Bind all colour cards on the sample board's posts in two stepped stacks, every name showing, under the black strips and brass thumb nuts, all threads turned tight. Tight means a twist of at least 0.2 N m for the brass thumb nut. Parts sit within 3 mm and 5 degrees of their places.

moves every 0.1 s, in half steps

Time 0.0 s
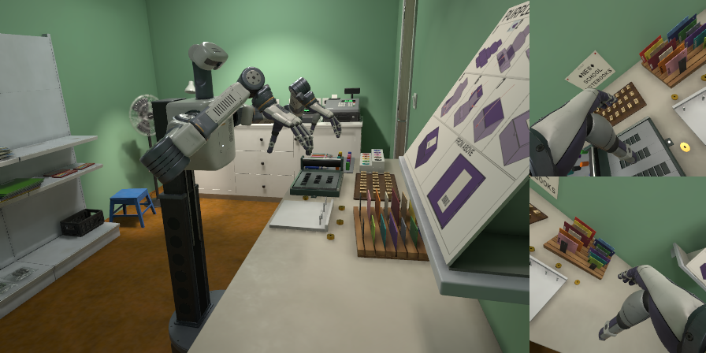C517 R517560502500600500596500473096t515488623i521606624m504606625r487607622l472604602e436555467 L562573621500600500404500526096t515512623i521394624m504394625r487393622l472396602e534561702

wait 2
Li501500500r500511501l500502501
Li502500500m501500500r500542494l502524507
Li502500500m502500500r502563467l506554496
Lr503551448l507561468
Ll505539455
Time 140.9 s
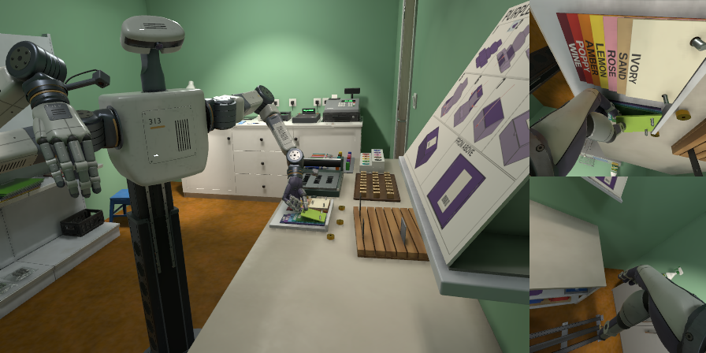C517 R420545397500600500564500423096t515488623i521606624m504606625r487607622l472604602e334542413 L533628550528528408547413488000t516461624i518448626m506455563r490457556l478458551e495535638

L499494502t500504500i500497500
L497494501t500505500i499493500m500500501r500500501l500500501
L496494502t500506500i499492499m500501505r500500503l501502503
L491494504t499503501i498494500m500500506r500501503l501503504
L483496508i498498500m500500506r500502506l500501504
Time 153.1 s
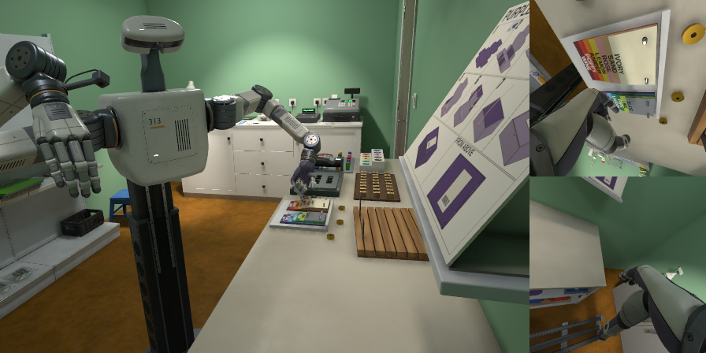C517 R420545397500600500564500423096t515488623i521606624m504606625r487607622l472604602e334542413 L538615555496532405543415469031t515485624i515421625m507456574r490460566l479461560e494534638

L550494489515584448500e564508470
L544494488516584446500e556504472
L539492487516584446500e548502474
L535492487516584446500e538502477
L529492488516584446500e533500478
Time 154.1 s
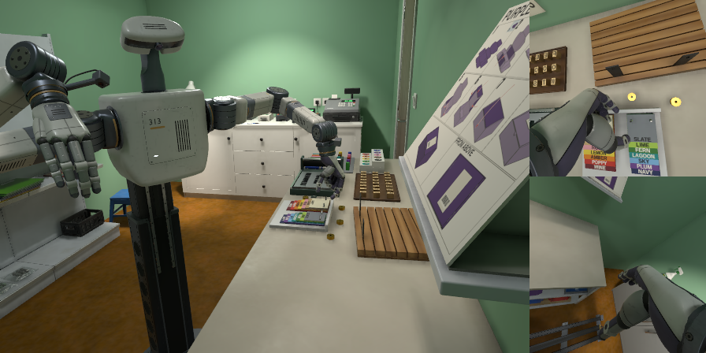C517 R419545397500600500564500423096t515488623i521606624m504606625r487607622l472604602e334542413 L554613552455587480413452490031t515485624i515421625m507456574r490460566l479461560e512535629

L520496487516584446500
L519498489516584446500
L520498491515582448500
L520500491515582448500
L520500491514584445500e480494513
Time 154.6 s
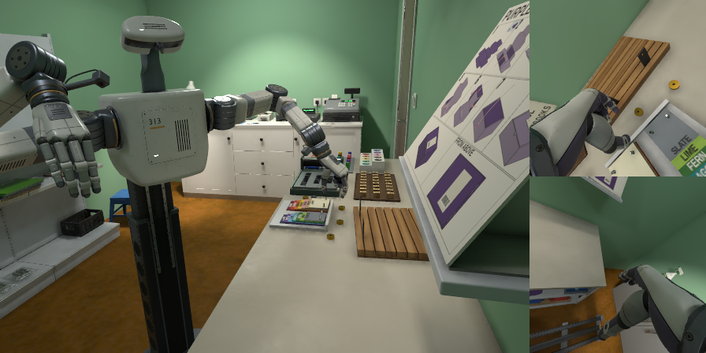C517 R419545397500600500564500423096t515488623i521606624m504606625r487607622l472604602e334542413 L561613551499599513417492555031t515485624i515421625m507456574r490460566l479461560e511533629

L520502494515584448500e479492515
L522502495515584448500e480490513
L524504499516584446500e481490511
L527504498515582448500
L533506497515584448500
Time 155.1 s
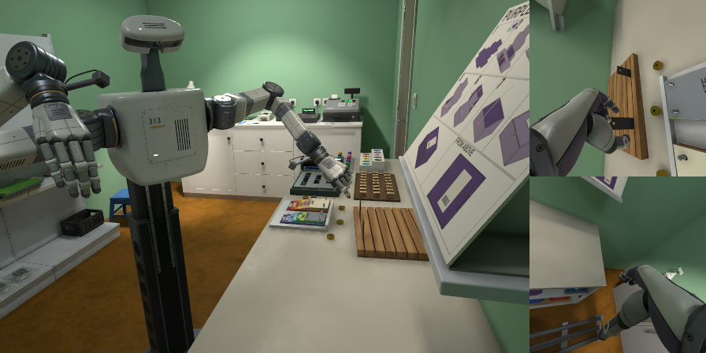C517 R419545397500600500564500423096t515488623i521606624m504606625r487607622l472604602e333541414 L569613549552585506477508597031t515485624i515421625m507456574r490460566l479461560e506531632

L540520497513580449500
L544536498512572455500
L538544496507546471500
L527542496503520488500
L512528496
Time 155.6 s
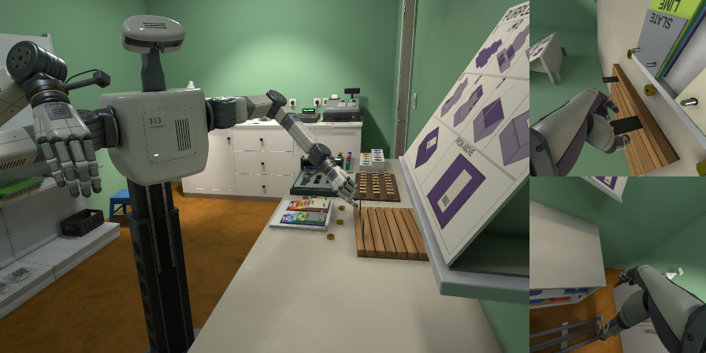C517 R420545397500600500564500423096t515488623i521606624m504606625r487607622l472604602e333541414 L578621548572568485520501598031t515485624i515421625m507456574r490460566l479461560e508539631

L504510498
hold
hold
hold
hold
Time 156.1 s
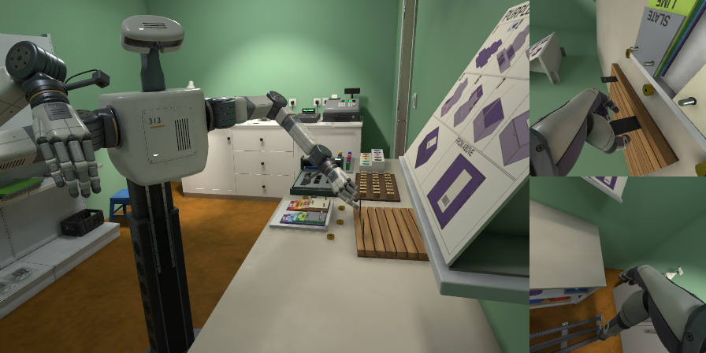C517 R419545397500600500564500423096t515488623i521606624m504606625r487607622l472604602e333541414 L579622548572568485521500598031t515485624i515421625m507456574r490460566l479461560e509541631

L515514498t500496500i500505500
L525524497
L523520498t500496500i500505500
L510508499t500496500i500504500
Lt500496500i500504500
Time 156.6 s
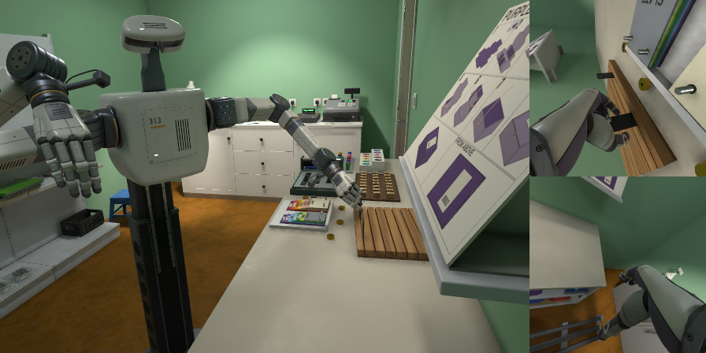C517 R420545397500600500564500423096t515488623i521606624m504606625r487607622l472604602e333541414 L583625547571568485520500598022t515479624i515428625m507456574r490460566l479461560e512544629

Lt500496500i500504500
Lt500496500i500504500
Lt500496500i500504500
Lt500496500i500504500
Lt500498500i500502500
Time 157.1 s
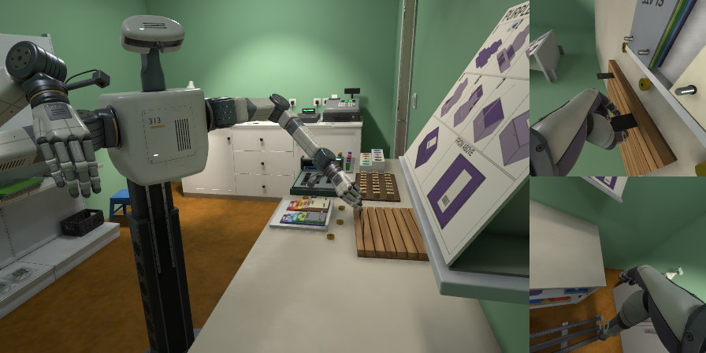C517 R420545397500600500564500423096t515488623i521606624m504606625r487607622l472604602e333541414 L582625547572568485520500598017t515475625i515431625m507456574r490460566l479461560e512543629

Lt501494499i501506499m500500499r500500498l500500499
L500496500t501490497i502510497m500500497r500500497l501500497
L500476500499498502500i502511497
L499452502498496503500t501488497i501512497m500500497r500500497l501499497
L489444510491488518500m500500497r500500497l501499497
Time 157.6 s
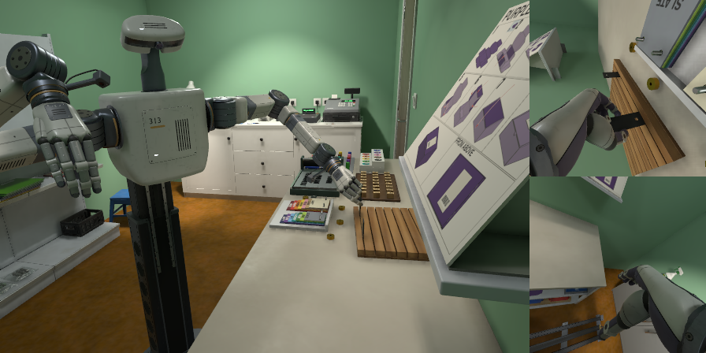C517 R420545397500600500564500423096t515488623i521606624m504606625r487607622l472604602e333541414 L582619548570570485518502598015t515475624i515433625m507456570r490460562l479461556e511539629

L481452519482476531500m500500497
L476472527473466542500m500500497r500500497l500500498
L475490532470462547500
L476500534469460549500m500500497r500499497l500500498
L476502534470460550500
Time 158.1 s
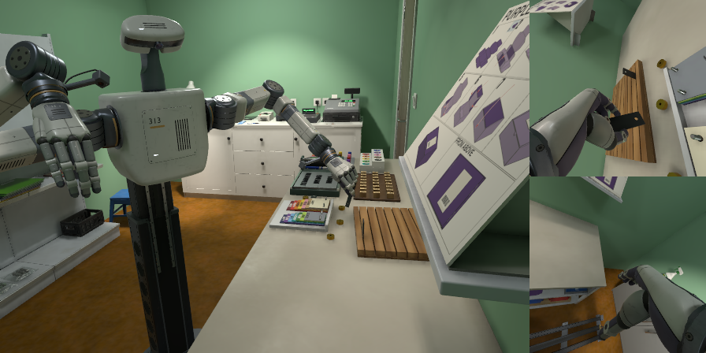C517 R420545397500600500564500423096t515488623i521606624m504606625r487607622l472604602e333541414 L575615555544588484482526595015t515474624i515432625m507456566r490459558l479460553e506529632

L473502535470460550500m500500497r500499498l500499498
L473502535470460550500
L475504536470460550500
L475508536470460550500m500499499r499499499l500499499
L474512538469460549500
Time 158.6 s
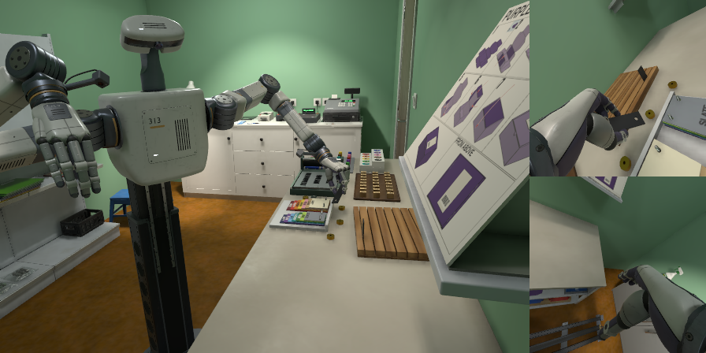C517 R419545397500600500564500423096t515488623i521606624m504606625r487607622l472604602e333541414 L567616563510594468438531572015t515474624i515432625m507456563r490458556l478459551e502523633

L472516539469460549500
L474520538470462550500
L472524537470462550500
L473530535471462548500
L474534533474464545500
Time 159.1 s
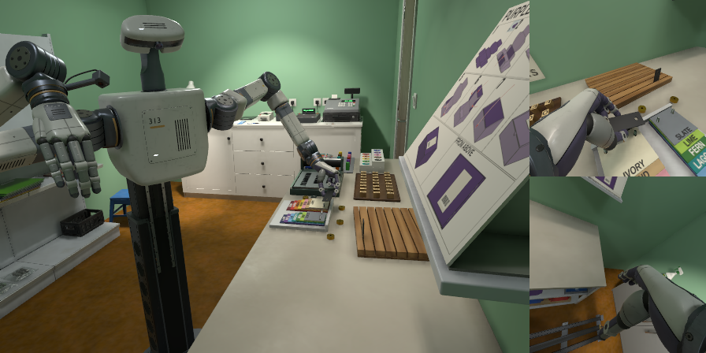C517 R419545397500600500564500423096t515488623i521606624m504606625r487607622l472604602e333541414 L559622572487581443408512538016t515474624i515432625m507455563r490458556l478459551e502521633

L478532526480472535500
L486522517485480524500e506510499
L492512509492490512500e499506502
hold
hold
L501500498500500500500
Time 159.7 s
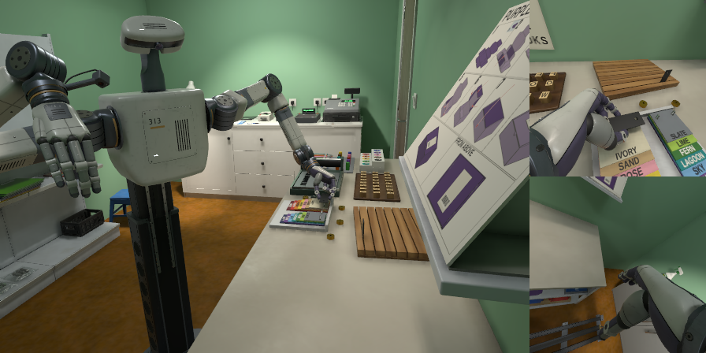C517 R419545397500600500564500423096t515488623i521606624m504606625r487607622l472604602e334542413 L556625575483573434403501526016t515474624i515432625m507455563r490458556l478459551e504523632

hold
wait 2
L500502500502500497500
L501504503503502495500
L501506503
L502508501501500498500
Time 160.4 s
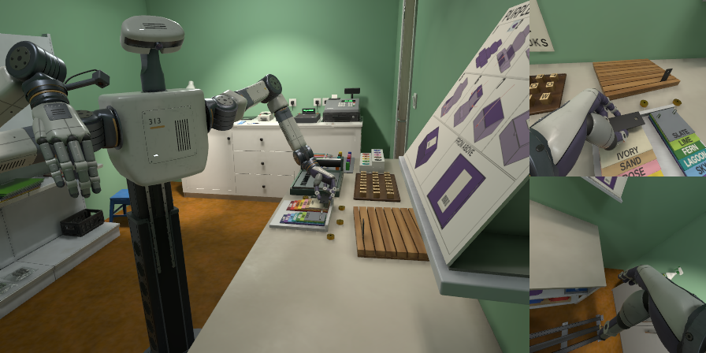C517 R419545397500600500564500423096t515488623i521606624m504606625r487607622l472604602e334542413 L556626575484574435404503527016t515474624i515432625m507455563r490458556l478459551e504523632

L501510498
L500510500
L500510500
L500508500
L500506500
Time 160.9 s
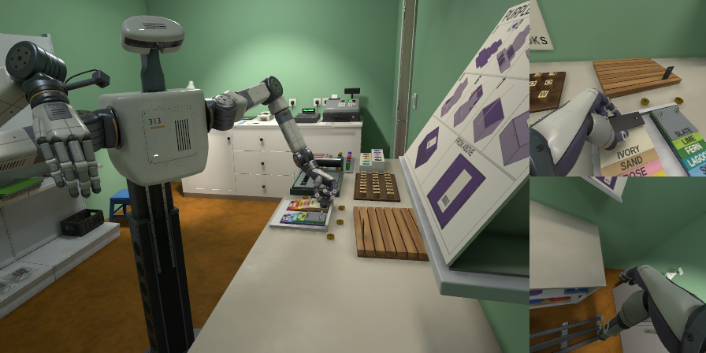C517 R419545397500600500564500423096t515488623i521606624m504606625r487607622l472604602e334542413 L556629575485574435404503526016t516474624i515432625m507455563r490458556l478459551e505525632

Lt499489498r500499499
hold
hold
Lt499494499i501506499
Lt500500499i500501500r500501500
